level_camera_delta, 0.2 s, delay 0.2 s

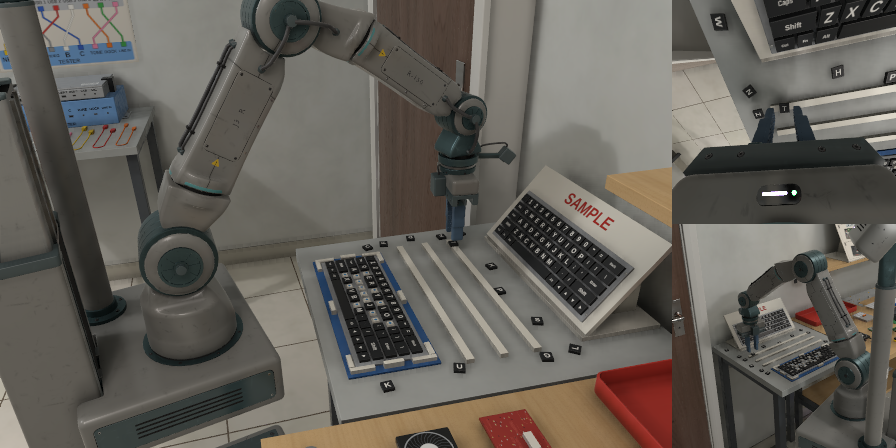R 201 478 934, 0 100 0, 9 0 -100, 26. Base. Camera 518, -2 44 90, 100 5 0

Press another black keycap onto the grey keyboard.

R500506498500501500500 B500500500
